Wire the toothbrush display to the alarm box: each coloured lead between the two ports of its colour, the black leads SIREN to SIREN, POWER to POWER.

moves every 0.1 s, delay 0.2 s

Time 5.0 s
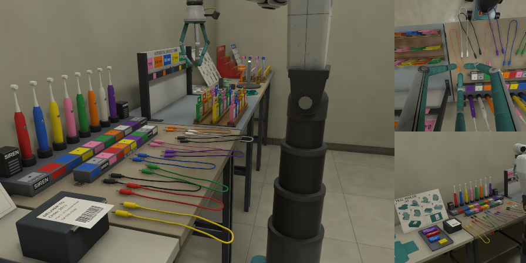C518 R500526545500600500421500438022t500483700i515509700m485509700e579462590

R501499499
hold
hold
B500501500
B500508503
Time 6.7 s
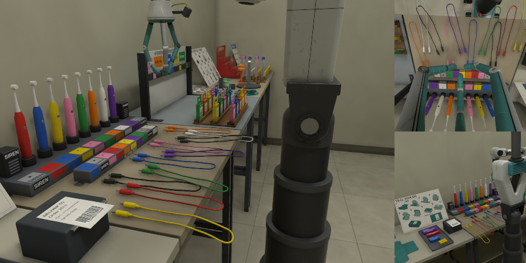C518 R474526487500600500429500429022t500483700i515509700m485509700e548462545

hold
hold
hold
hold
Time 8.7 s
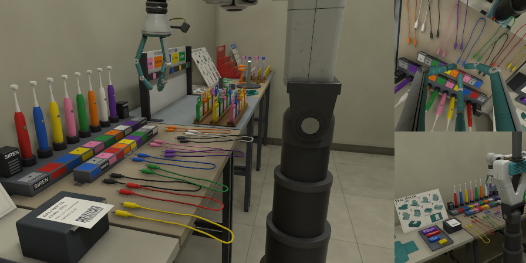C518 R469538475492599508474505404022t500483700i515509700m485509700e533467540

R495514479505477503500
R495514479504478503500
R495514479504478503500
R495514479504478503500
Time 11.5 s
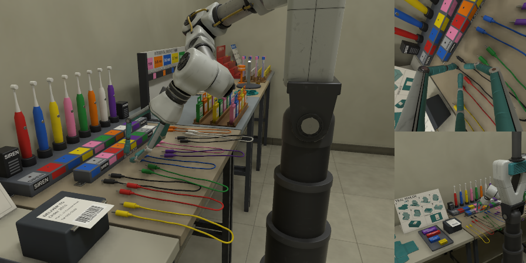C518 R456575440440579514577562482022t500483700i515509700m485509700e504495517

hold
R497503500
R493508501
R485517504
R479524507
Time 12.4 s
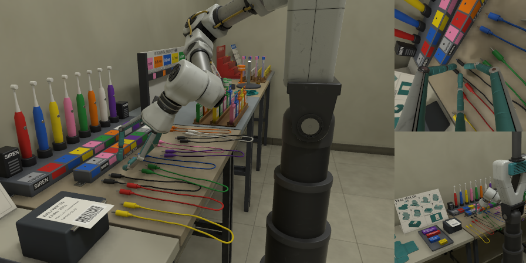C518 R448584443440579514577562482022t500483700i515509700m485509700e505497516

R492512502
R495509501
R497506500
hold
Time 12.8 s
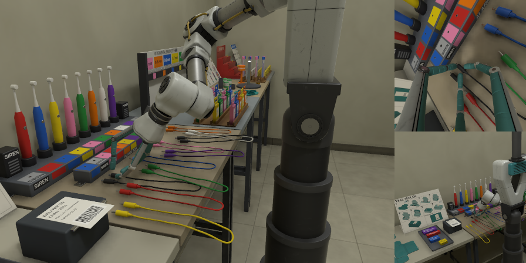C518 R444591444440579514577562482022t500483700i515509700m485509700e505499515

hold
Rt500504500i498499500m502499500
Rt500503499i497499499m502499499
Rt500506498i492497498m507497498
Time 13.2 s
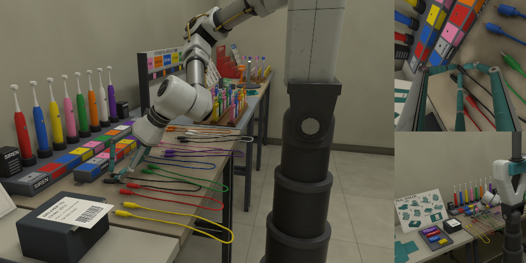C518 R443591444440579514577562482020t500483700i514507699m486508699e505499515

Rt500505498i493497498m507497498
Rt500504499
hold
Ri494498498
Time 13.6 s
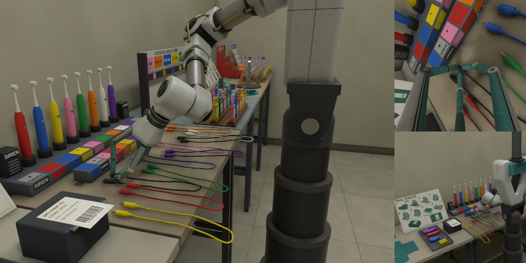C518 R443591444440579514577562482011t500489698i511505698m489505698e505499515

R501499499m506498498
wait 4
R501498499
R501494499i493499498
R500488499t500501500m507499498
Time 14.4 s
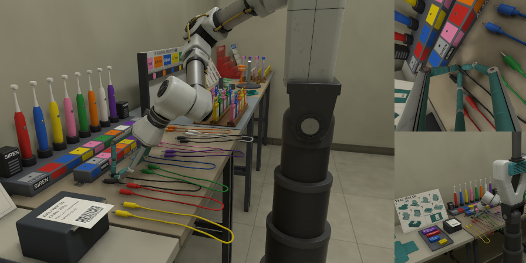C518 R443591444440579514577562482011t500489698i511505698m489505698e505499515

R500477499
R498469499500501500500
R487470501501503501500
R475478502501505502500e490486496
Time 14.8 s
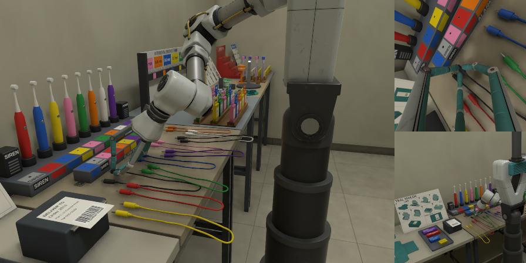C518 R443585445440579514577562482010t500490698i511505698m489506698e505496517

R471489503501506503500e489492493
R476496502501505502500
R487499501
R495499500500501501500
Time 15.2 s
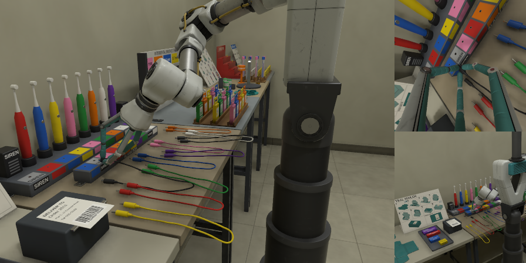C518 R434580446439577519574564477010t500490698i511505698m489506698e501493514

hold
hold
hold
R499502499t500502499i491498497m510498497
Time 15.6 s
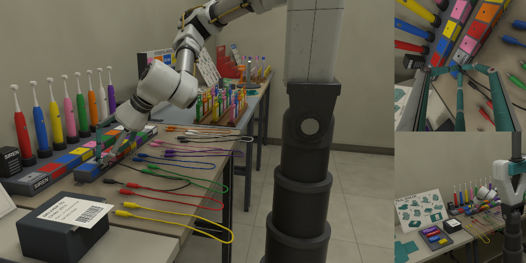C518 R433580446439577519573564477010t500490698i511505698m489506698e500493514

R497504500t500506498i485495495m515495495
R497506500t500507497i484495494m516494494
R498506499t500504499i488496496m512496496
R500505499t500499500i496499499m504499499
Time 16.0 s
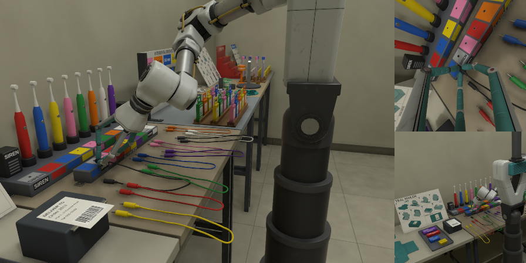C518 R432582447439577519573564477007t500494697i510505698m490505698e500493514

R502503498t500497501i501501500m499501500
R502503499t500497501i501501500m499501500
R502503499501500501500t500497501i501502500m499502500
R502504499502500505500i500501500
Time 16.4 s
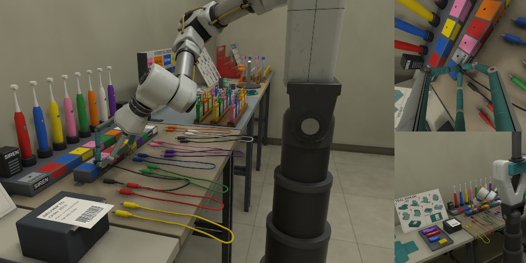C518 R432583446438576519573564477011t500491697i512505699m488505699e500494513

R503505498503500510500
R503506498504500513500
R503506498505500514500e508525494
R502504499504500510500e508520496
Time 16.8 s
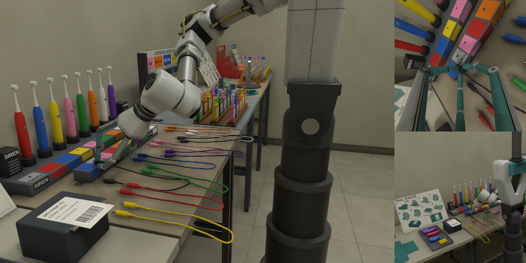C518 R432583446432570521567572479014t500488698i513506699m488507699e501498512

R502503499t500502500
hold
Rt500497501i499500501m501500501
Rt500500501i498500500m501499500
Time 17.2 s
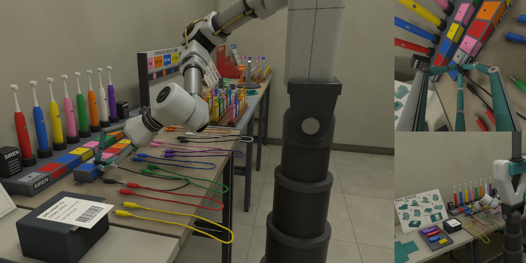C518 R433584446426563523560578481015t500487698i513506699m488507699e503504511

Rt500505499i493497498m507496498
Rt500507498i493496497m507496497
hold
Rt500507497i493496497m506496497
Rt500508498i492495497m508495497
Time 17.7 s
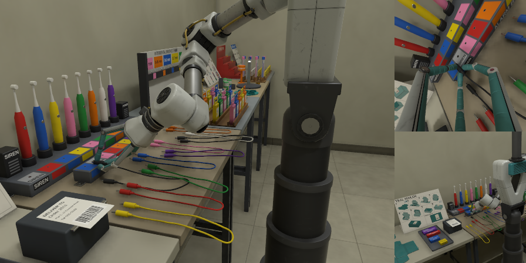C518 R432584447426563524560578482011t500486698i510506698m490505698e503504511

Rt500509497i490495496m509495496
Rt500510497i489494496m510494496
R500499499t500511496i488493495m512493495
hold
R501495499
R502489498
R502479498499500496500
R502469498497500492500
R502455498496500487500t500508498i487492494m512493495
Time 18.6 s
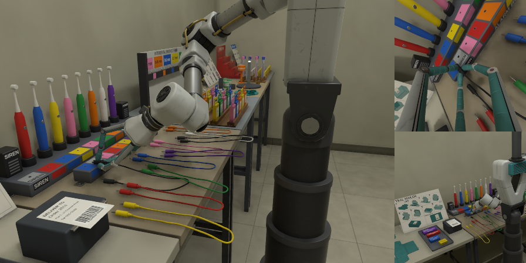C518 R433582446426563523560578481010t500488697i509505698m491505698e503502512

R502447499495500483500
R500447500494500480500e496449516
R498456502494500479500t500508498i488493495e497450514
R494471504493500478500
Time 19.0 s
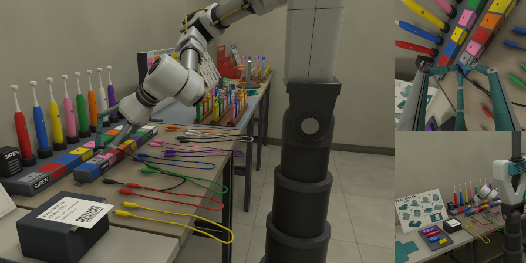C518 R434568446437575520572566478010t500488698i509505698m491505698e502489517

R491484506493500478500
R488492508493501478500
R486496509494501478500
R485498509494500478500
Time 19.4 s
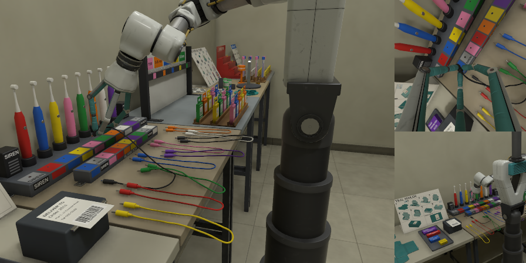C518 R433560448458590513586544473010t500488698i509505698m491505698e501476519

R486499508493500478500
R487499508493500480500i488494495m513494495
R489499507494500482500
R492498505496500486500
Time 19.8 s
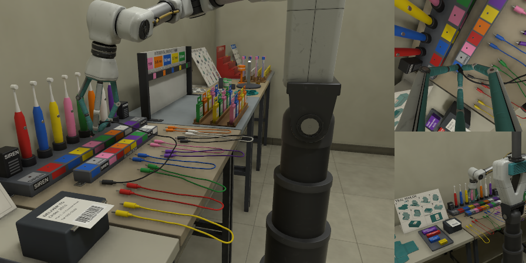C518 R429560451483598506594518471010t500488698i509505698m491505698e497471516

R494498503497500491500
R498499501499500495500
hold
R501499499
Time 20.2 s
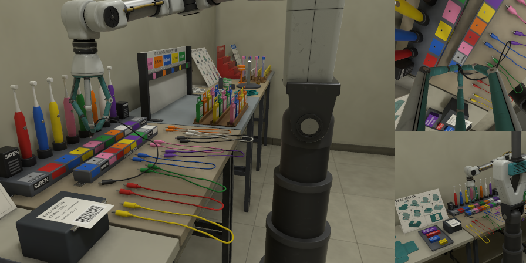C518 R427560453499600500596501470009t500488698i509505698m491506698e494471513

hold
hold
hold
hold
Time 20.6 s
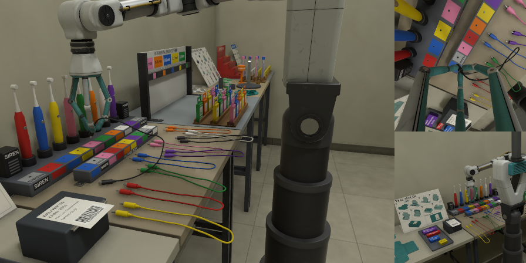C518 R427560453500600500596500470009t500488698i509505698m491506698e494471513

hold
hold
hold
R501503499t500505499i490496496m510495496
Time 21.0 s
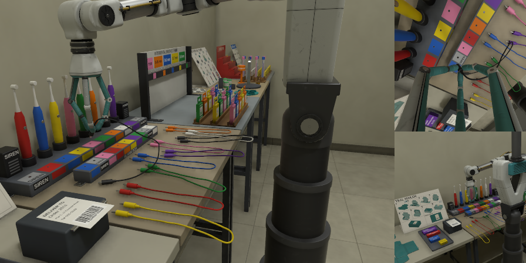C518 R427560453500600500596500470009t500488698i509505698m491506698e494471513

R501509499t500504499i492497497m509497497
R502520500t500503499i493498497m508497497
R502529501i494498498m507498498e502514500
R503533501499500500500t500502500m506498498e501515499
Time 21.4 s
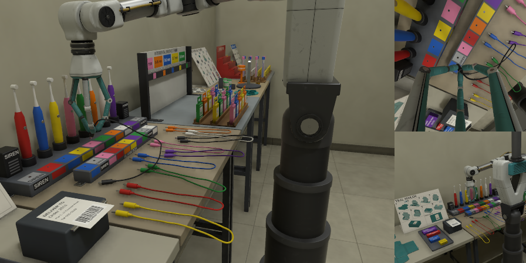C518 R427563453500600501595500470010t500488698i510506698m491506698e494472513

R503532501t500501500
R502526500m505497498
R501520499i494498498
R501513499m505498498
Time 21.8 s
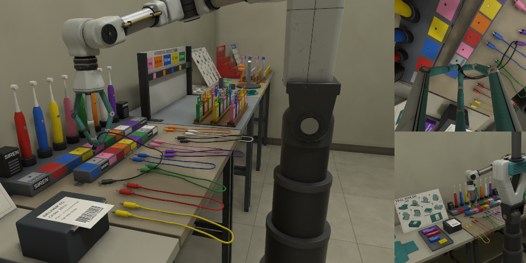C518 R428573454500600500596500470011t500487699i510506698m491506698e494477512

R500509499i495499498
R497503500
R494499500
R492498501t500501500i495498499
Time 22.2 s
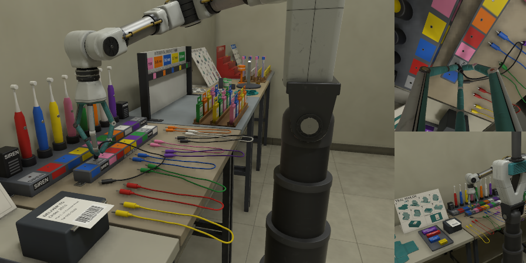C518 R428578454500600500596500470011t500487699i510507698m491506698e494480512

R491498501
R491498501
R492499501m504498499
R498500499t500502499i497498499m503498499
